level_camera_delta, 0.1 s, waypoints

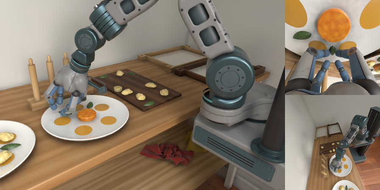R -254 398 691, -44 89 9, -76 -32 -56, 30, tips 0 -25 157, 25 0 157, 0 24 158, -24 0 157. Base. Camera 435, 2 45 89, 100 -4 0

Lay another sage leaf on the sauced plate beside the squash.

R507471513500501499499t500500500i500500500m500499500r500500500 B500500500
